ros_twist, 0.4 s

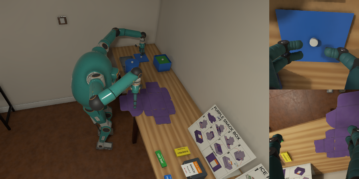R 301 -377 299, 0 0 -100, 0 100 0, 126, tips 0 -75 146, 12 74 147, -12 74 147. L 445 570 60, -1 0 -100, -21 98 0, 38, tips 0 27 129, 12 -28 131, -12 -28 131. Base. Camera 202 -1259 1241, 8 72 -69, 100 -6 5

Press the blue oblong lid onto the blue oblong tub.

right_twist: {linear: {x: 0.000, y: 0.000, z: 0.000}, angular: {x: 0.00, y: 0.00, z: 0.00}}
right_gripper: {position: 0.126}
right_thumb: {thumb_x: 0.000, thumb_y: 0.000, thumb_z: 0.000}
right_index: {index_x: 0.000, index_y: 0.000, index_z: 0.000}
right_middle: {middle_x: 0.000, middle_y: 0.000, middle_z: 0.000}
left_twist: {linear: {x: 0.012, y: 0.006, z: -0.120}, angular: {x: 0.00, y: 0.00, z: 0.00}}
left_gripper: {position: 0.027}
left_thumb: {thumb_x: 0.000, thumb_y: -0.004, thumb_z: 0.000}
left_index: {index_x: 0.000, index_y: 0.014, index_z: 0.000}
left_middle: {middle_x: 0.000, middle_y: 0.014, middle_z: 0.000}
cmd_vel: {linear: {x: 0.000, y: 0.000}, angular: {z: 0.000}}
